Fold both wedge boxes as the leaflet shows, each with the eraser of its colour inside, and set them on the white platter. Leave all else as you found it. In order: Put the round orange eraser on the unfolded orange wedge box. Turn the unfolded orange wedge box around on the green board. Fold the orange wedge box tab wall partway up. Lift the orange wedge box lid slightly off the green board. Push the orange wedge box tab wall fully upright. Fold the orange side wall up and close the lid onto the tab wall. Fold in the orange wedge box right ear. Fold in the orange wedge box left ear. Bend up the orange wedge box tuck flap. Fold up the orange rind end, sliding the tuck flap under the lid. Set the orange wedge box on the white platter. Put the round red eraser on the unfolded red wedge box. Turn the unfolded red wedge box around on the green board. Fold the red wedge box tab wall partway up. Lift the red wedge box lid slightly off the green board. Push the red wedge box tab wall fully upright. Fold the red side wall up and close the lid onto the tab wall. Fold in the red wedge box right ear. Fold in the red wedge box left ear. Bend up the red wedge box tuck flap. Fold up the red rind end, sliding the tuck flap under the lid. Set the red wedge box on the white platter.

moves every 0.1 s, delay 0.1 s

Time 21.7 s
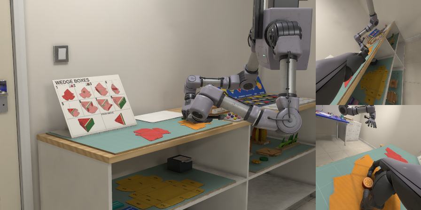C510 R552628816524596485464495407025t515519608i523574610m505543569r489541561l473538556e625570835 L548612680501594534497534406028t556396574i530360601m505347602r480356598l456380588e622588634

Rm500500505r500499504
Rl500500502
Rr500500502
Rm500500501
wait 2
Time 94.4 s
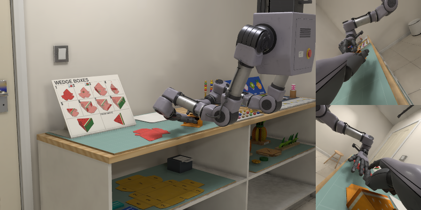C510 R549617798457584466433445449000t533572600i526610621m505540565r489537559l473536554e644594776 L534630767519596522441529425030t556396574i530360601m505343598r480354595l456378585e575593696

R533499516507507490500t500505496m500500499 Lm500502502
R529499515506506491500
R522499512505505493500 Lm500501500r500501501
R514499507503503495500 Lm500501500
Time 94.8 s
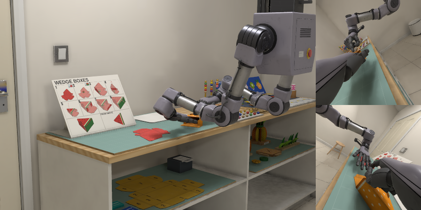C510 R562617805465591478422459452000t533578595i526610621m505540564r489537559l473536554e653596776 L534631767519596523441529425026t556396574i530360601m505350606r480355597l456378585e575593695

L500500500m500496495
hold
hold
hold
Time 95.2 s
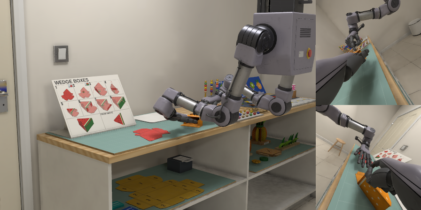C510 R565617807468593481420463453000t533578595i526610621m505540564r489537559l473536554e656597776 L534630767518596523441529425026t556396574i530360601m505350606r480355598l456378585e575593695

Lm500501500
hold
R499500501 L500500501
Lm500495493
hold
